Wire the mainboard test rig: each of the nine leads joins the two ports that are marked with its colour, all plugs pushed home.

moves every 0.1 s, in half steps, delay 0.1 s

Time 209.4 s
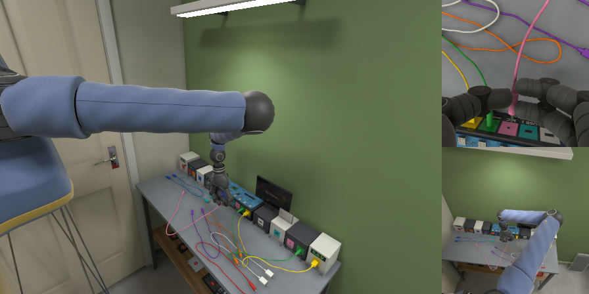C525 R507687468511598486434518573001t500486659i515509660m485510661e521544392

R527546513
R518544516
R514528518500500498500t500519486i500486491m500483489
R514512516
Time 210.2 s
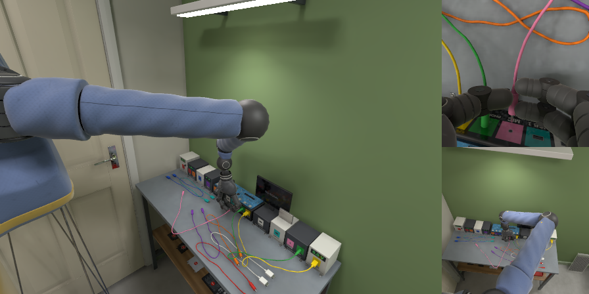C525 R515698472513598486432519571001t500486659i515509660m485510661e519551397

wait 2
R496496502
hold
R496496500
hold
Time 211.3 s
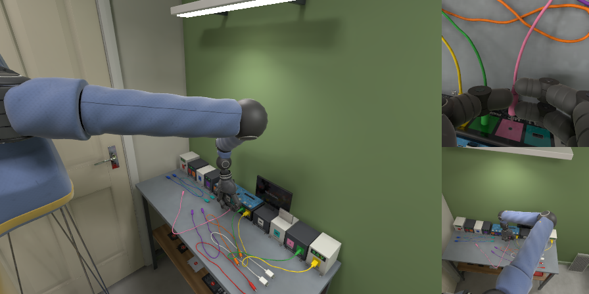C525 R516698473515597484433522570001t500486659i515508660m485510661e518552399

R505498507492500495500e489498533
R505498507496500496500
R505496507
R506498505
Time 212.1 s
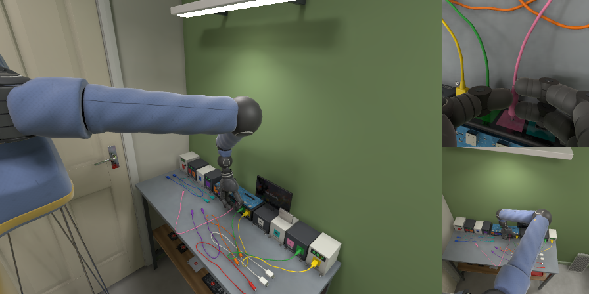C525 R519699476518596479433527569001t500486659i515508660m485510661e515551407

hold
hold
R502496502498500500500
R505496507t500521484
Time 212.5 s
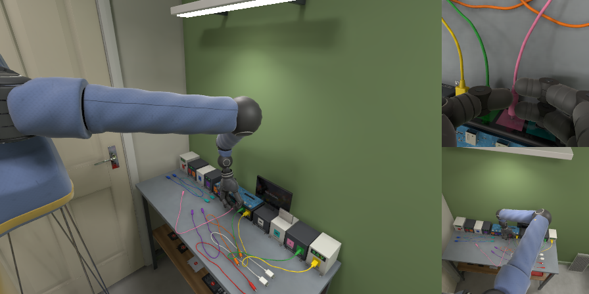C525 R519699476518596479433527569001t500486659i515508660m485510661e515551407

R507496509498500502500
R507496509
R509496509
R511496509498500502500
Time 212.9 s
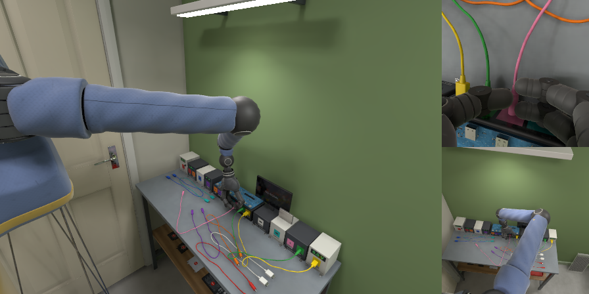C525 R521699477517596478433528569001t500486659i515509661m485510661e515552409

hold
Rt500520485i500483488m500481488
hold
hold
R504496502
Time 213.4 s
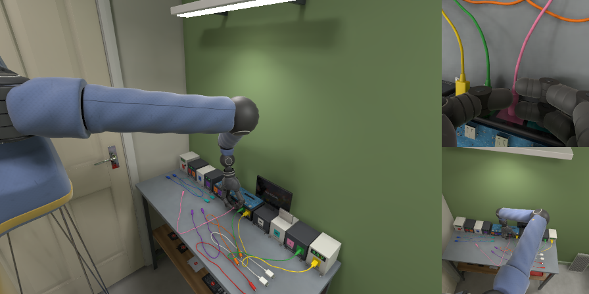C525 R521699477516596477433528569001t500486659i515509661m485510661e514552410

R500496500t500516490i500487492m500485492
R498496500t500506497i500495498m500495498
Rt500499500i500501500m500501500
Rt500498500i500502500m500502500
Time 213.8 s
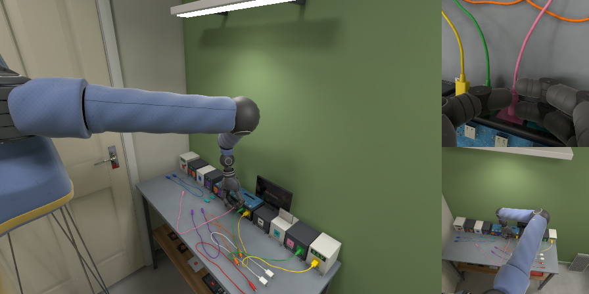C525 R521698477516596477433528569001t500486659i515509661m485510661e514552409

Rt500496500i500504500m500504500
Rt500495500i500505500m500504500
Ri500507500m500507500
Rt500499500
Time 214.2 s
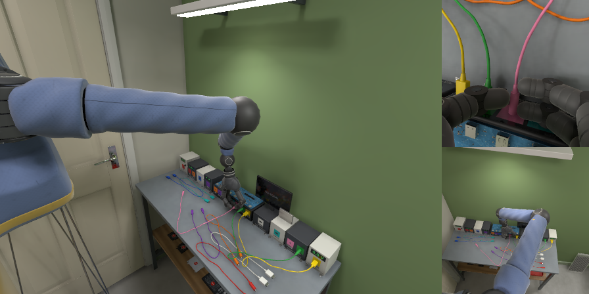C525 R521698477516596477433528569010t500481659i515513661m485514660e514552409

Rm500505500
Ri500501499m500503499
R496494500
R490480499m500499500
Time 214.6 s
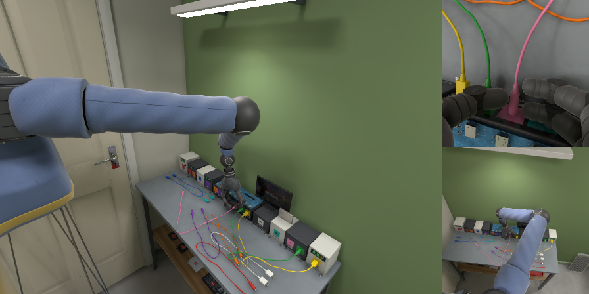C525 R521698477516596477433528569015t500481659i515517660m485519660e514552409

R483464494502500502500m500498500
R476462483507500507500
R470468475513500509500
R451470487515492512500m500499500e520484440
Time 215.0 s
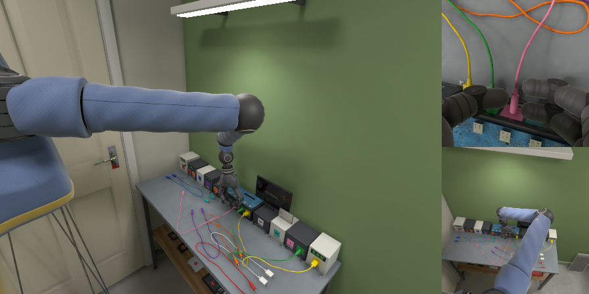C525 R517692475513597481432523570014t500481659i515517660m485518660e517549404

R431470509515484512500t500498499i500503500m500502500e512486465
R414476537511478509500e500492504
R408482557505474507500t500498500e488500541
R407482567504470504500e482502556
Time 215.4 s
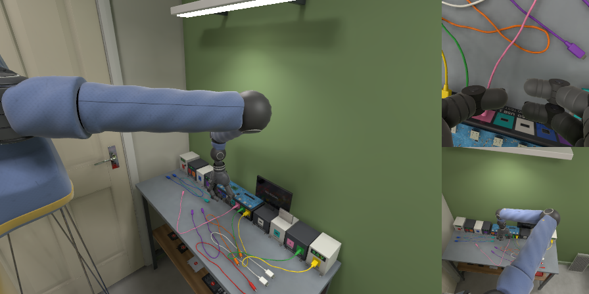C525 R502687480508599492422512562017t500479658i515519660m485519660e519545397

R407482567504470504500e480502558
R407482563504470504500e477496562
R409482563504470504500
R409482563503470506500
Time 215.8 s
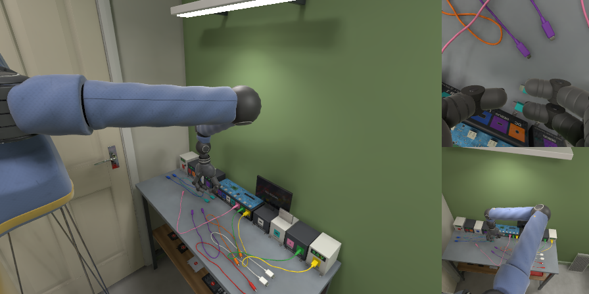C525 R482684494507600496410508543018t500479659i515520660m485520660e515544410

R409482565503470506500
R407482565501470506500e465498571
R407482565502472504500e463496569
R415482562504474504500e463500563
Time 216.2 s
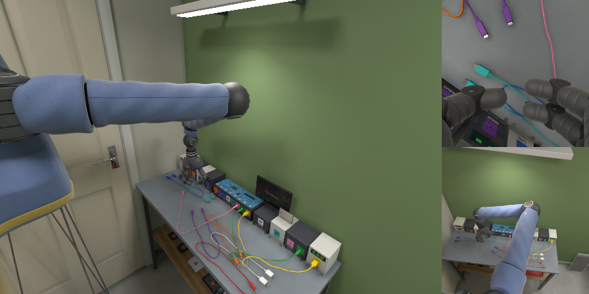C525 R460680510503600499402503519018t500479659i515520660m485520660e506543429

R424486552502476504500e466502553
R442488538502482504500e474498541
R459492526502488502500
R481494512502492502500
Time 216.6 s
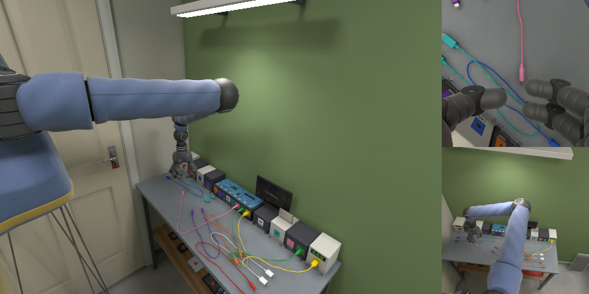C525 R447678519501600500400501505018t500479659i515520660m485520660e499543439

hold
hold
hold
R496498500
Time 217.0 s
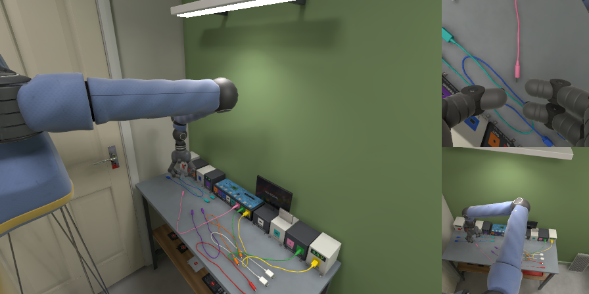C525 R447678520500600500400500503018t500479659i515520660m485520660e499542439

hold
hold
R496500500
hold
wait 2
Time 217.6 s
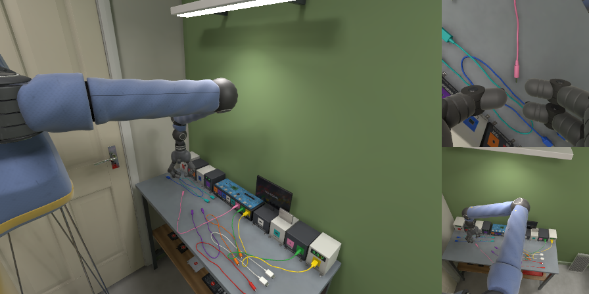C525 R447678520500600500400500503018t500479659i515520660m485520660e499543439

R496520498
R497546494
R497570492498498498500
R497580494500496498500
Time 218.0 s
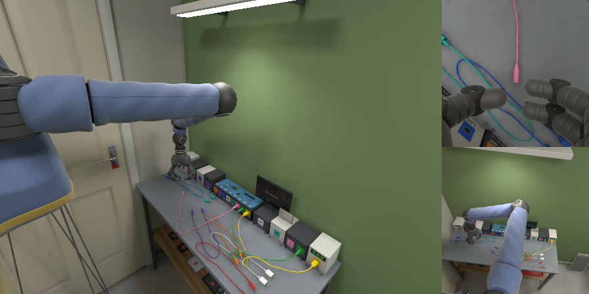C525 R447685519500600500400500503018t500479659i515520660m485520660e499546439

R495584493500496500500e485554509
R495576493
R494558495502498498500
R496544496
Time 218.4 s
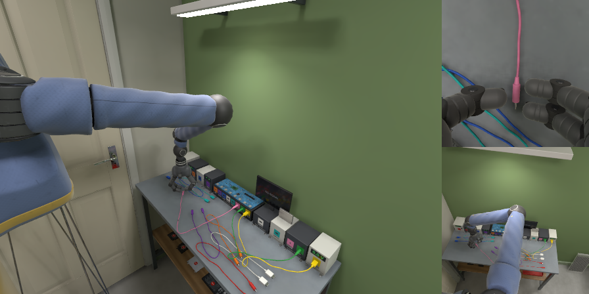C525 R446703518500600499400500501018t500479659i515520660m485520660e496557441

R500528500
R498520500500500500500
hold
R498500500
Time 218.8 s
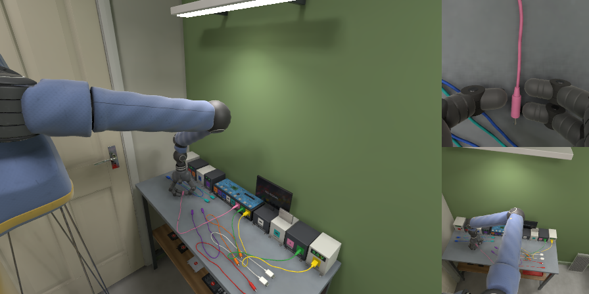C525 R446709518500600499400500500018t500479658i515519660m485519660e494563442

Rt500506500i500496500m500496500
hold
Ri500496500m500496500
Rt500503501i500496501m500496501
Rt500502501i500496501m500496501
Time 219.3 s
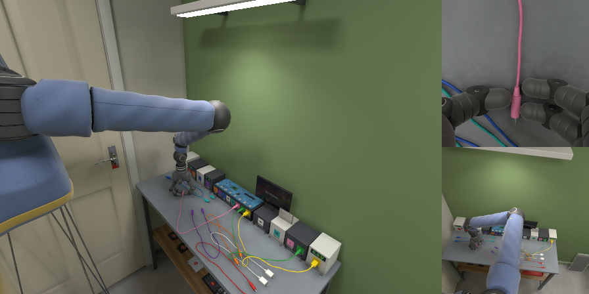C525 R446709518500600500400500500009t500484658i515516659m485516659e494563442

Rt500503501i500496501m500496501
Rt500498500i500495500m500501500
R498502500i500495500m500501500
Rt500499500i500499500m500499500
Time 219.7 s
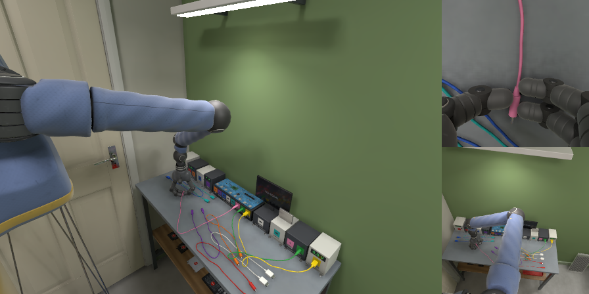C525 R446709518500600500400500500005t500486659i515512660m485513660e494563442

Rt500508496i500495497m500493497
Rt500516491i500490493m500487493
Rt500521486i500485490m500483490
Rt500518488i500486491m500485491
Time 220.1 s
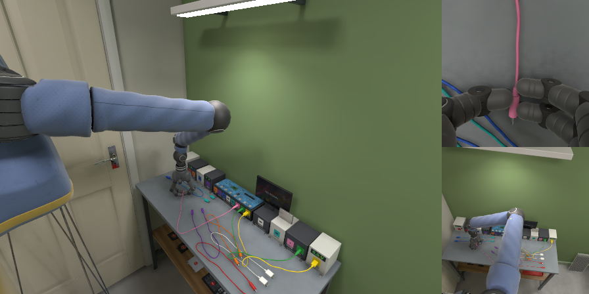C525 R446709518500600500400500500002t500487657i515510659m485512659e494563442

Rt500516491i500487493m500486493
Rt500516490
Rt500517489i500486492m500485492
hold
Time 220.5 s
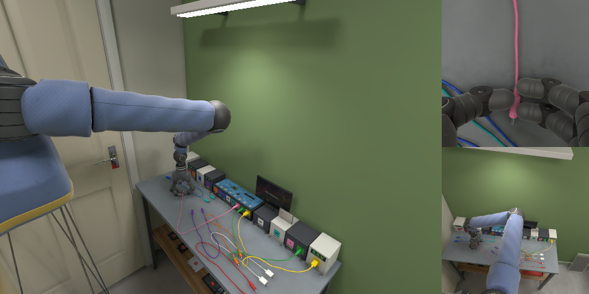C525 R446709518500600500400500500001t500488657i515510659m485512659e494563442

hold
R498490500
R498478500
R498466500500502500500t500518488i500484491m500484491
R496456500500506500500e508474497
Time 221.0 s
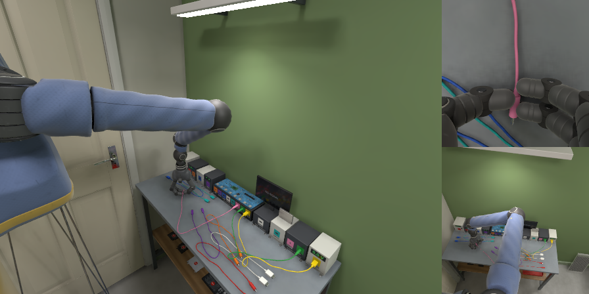C525 R446707518500600500400500500001t500488657i515510659m485512659e495562441

R496438498500512500500e511468495
R498422498500518500500e515462490
R500414500500522500500e515456490
R503414494498524500500
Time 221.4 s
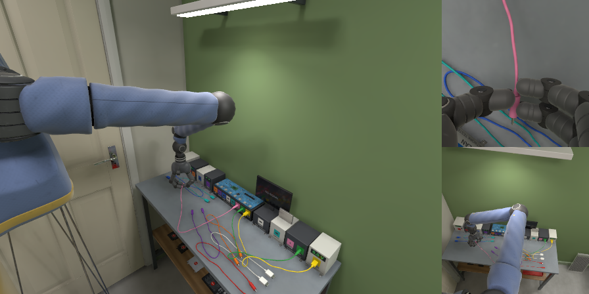C525 R446693518500600500401500511000t500488657i515510660m485512659e498554439

R516418480498526500500
R534432461498524498500
R556456441498520496500
R570482429498516498500e541480430
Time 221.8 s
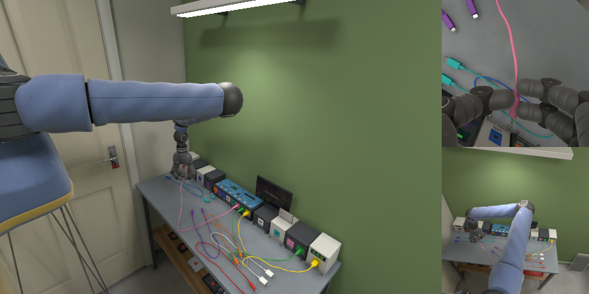C525 R452677512502600500404502529000t500488657i515510660m485512659e504545432

R574496423498512498500e542490420
R575500421498510496500e538496420
R575502419496510496500e537498415
R576502421496510496500e533492419
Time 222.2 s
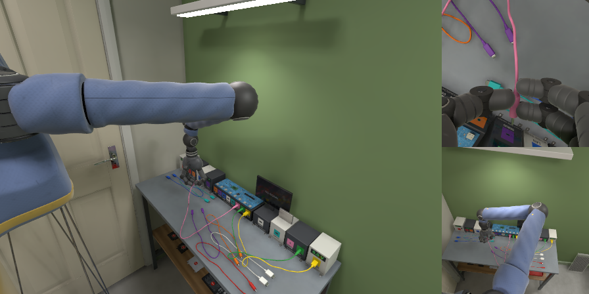C525 R469676495504600499407504538000t500488657i515510660m485512659e513542415

R576502421496510496500e531492415
R575500421498510496500e527494414
R576500421498510496500e523496416
R576500421496510496500e521498414
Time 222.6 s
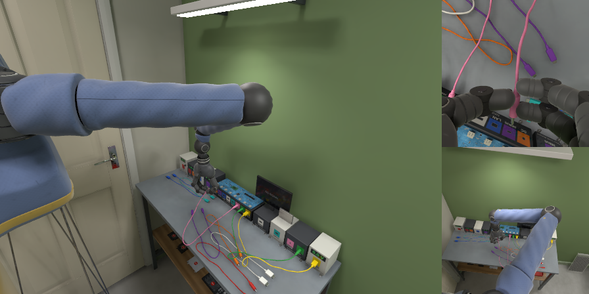C525 R486677477506600497411507544000t500488657i515510660m485512659e520540396

R576500421496512496500e517500417
R576502421496512496500e515494417
R576502421498510496500e510494419
R575502421498510496500e508494418
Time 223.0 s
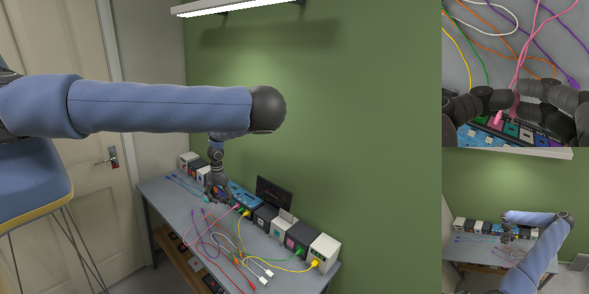C525 R504678460508600495415510552000t500488657i515510660m485512659e524539377

R575500421496510496500
R576500421496510496500
R578500422496510496500
R576500421498512496500e498500425
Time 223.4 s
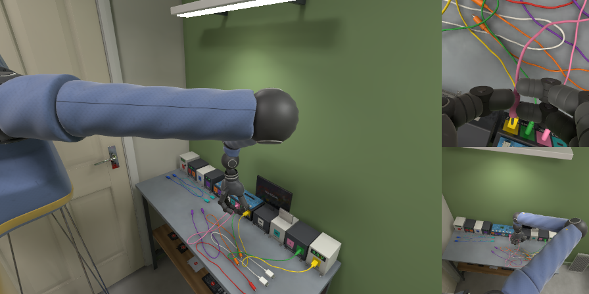C525 R523679440510599492420513558000t500488657i515510660m485512659e525538355

R576500423498512496500e497496433
R576500421496510496500e496494439
R575502421496510496500e494504443
R576498423496510496500e494500445
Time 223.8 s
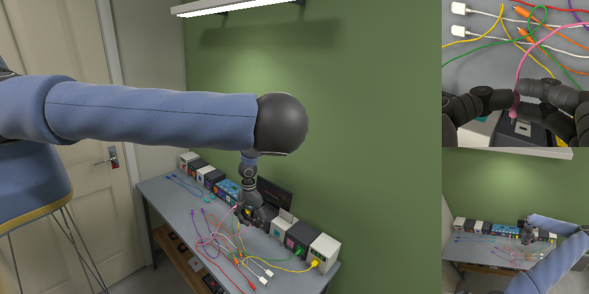C525 R538680425512599490424516564000t500488657i515510660m485512659e524537344

R574502423496510496500e493502451
R574504427498510496500e493504455
R566516443498508498500
R557530458496506498500
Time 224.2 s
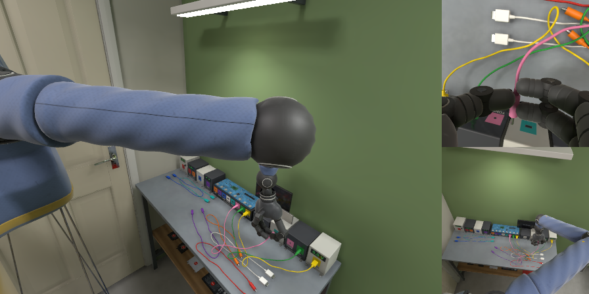C525 R555681409513598487430518569000t500488657i515510660m485512659e523536333

R542542484498504496500
R528550503
R519550512
R515546514e505526545
